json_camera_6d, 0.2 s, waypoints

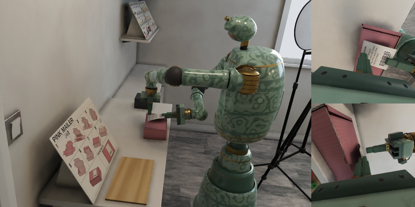R 48 70 1601, -100 6 6, -8 -93 -36, 0. L -35 52 1597, -7 93 37, 100 8 -1, 0. Base. Camera 1551, 7 -93 -37
{"right": {"position": [0.048, 0.070, 1.601], "rotation": [-0.029, 0.366, -0.930, -0.081, -0.928, -0.362], "gripper": 0.000}, "left": {"position": [-0.035, 0.052, 1.597], "rotation": [0.043, -0.367, 0.929, 0.996, 0.083, -0.013], "gripper": 0.000}, "base": [0.000, 0.000, 0.000]}

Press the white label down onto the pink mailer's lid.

{"right": {"position": [0.048, 0.079, 1.607], "rotation": [-0.020, 0.363, -0.931, -0.106, -0.927, -0.359], "gripper": 0.000}, "left": {"position": [-0.032, 0.065, 1.602], "rotation": [0.044, -0.367, 0.929, 0.997, 0.077, -0.017], "gripper": 0.000}, "base": [0.000, 0.000, 0.000]}
